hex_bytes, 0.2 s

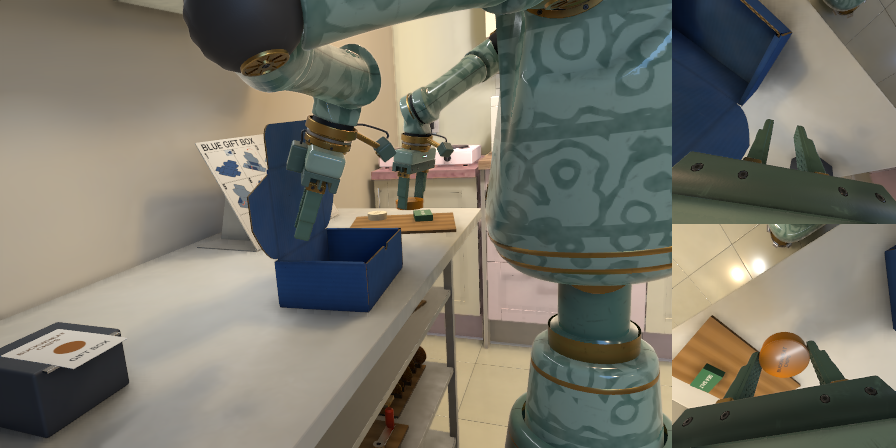R 155 214 1191, -13 99 10, -62 0 -78, 62. L -59 155 730, -36 92 14, 5 17 -98, 30. Base. Camera 1173, -2 21 98, 100 8 0

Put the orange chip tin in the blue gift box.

82CA4B7967F27FD7787CD800800800800800800BAF800800800
